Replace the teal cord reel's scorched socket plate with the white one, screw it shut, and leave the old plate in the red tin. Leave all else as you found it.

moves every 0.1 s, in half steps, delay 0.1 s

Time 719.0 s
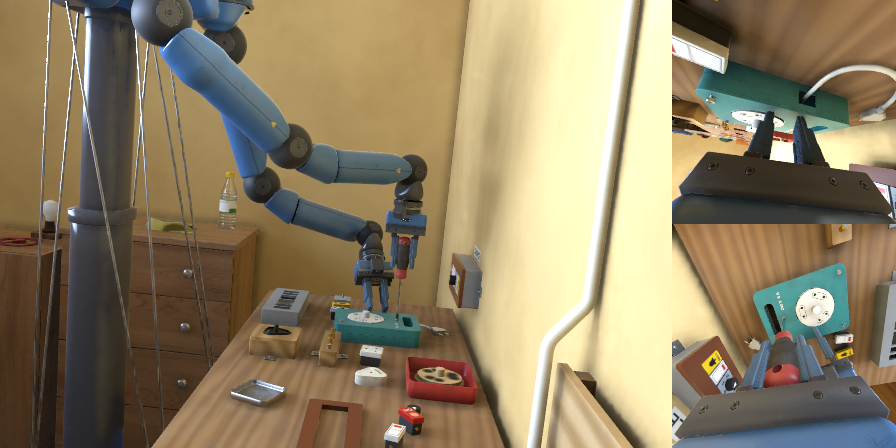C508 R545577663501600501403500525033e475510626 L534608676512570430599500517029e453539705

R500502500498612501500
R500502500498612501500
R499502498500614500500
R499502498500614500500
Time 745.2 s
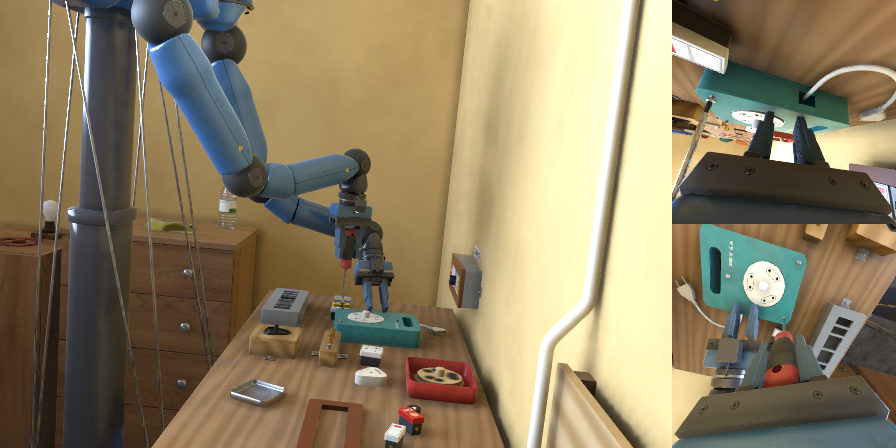C508 R512577679500600501405500470033e451527627 L534608676512570430599500517029e453539705

R500504500500616500500
R502504499500614500500
R502504499500614500500
R500504500500616500500
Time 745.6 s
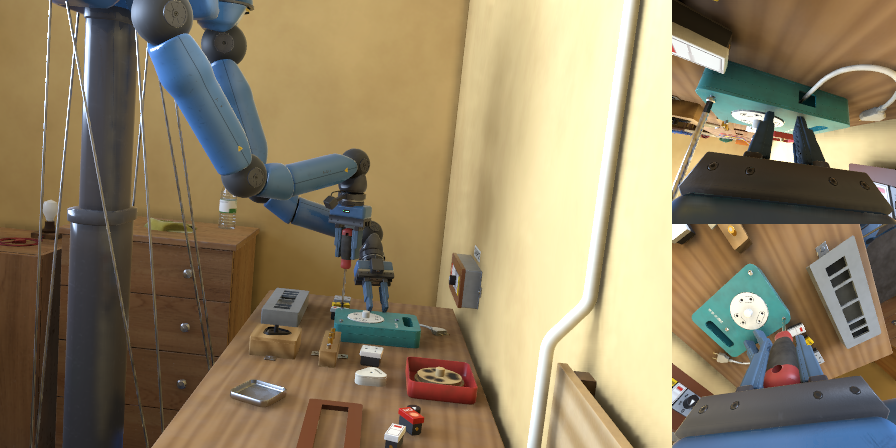C508 R512577679501600501415500553033e451527627 L534608676512570430599500517029e453539705

R500504500500616500500
R500504500500616500500
R500504500500616500500
R500504500500614500500
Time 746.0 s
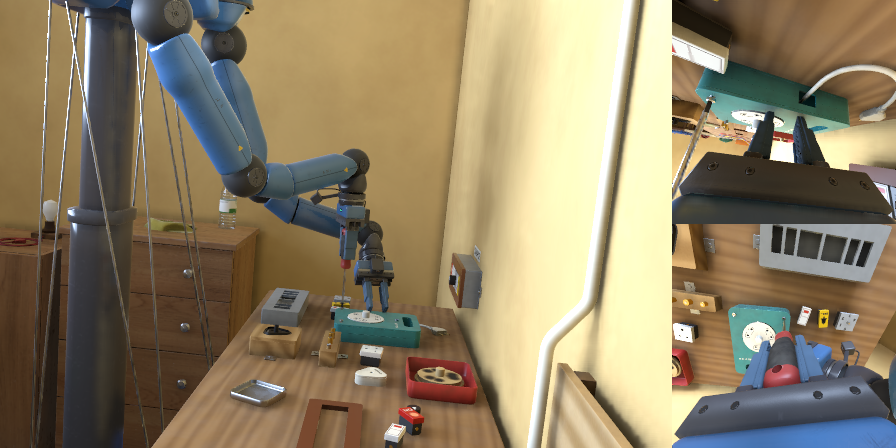C508 R512577679501600500486501599033e451527627 L534608676512570430599500517029e453539705

R499504498502614499500
R499504498502616499500
R500504500500616500500
R500504500500616500500
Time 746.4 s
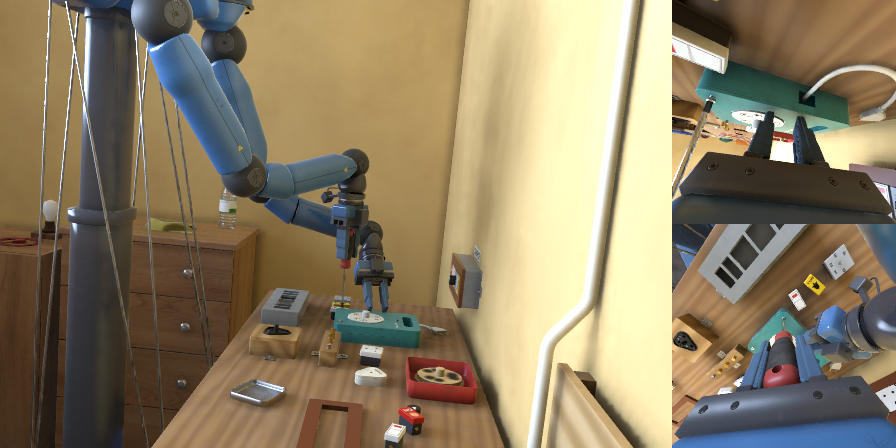C508 R512577679501600499567500574033e451527627 L534608676512570430599500517029e453539705

R500504500500614500500
R500504500502614499500
R500504500502616499500
R500504500502616499500
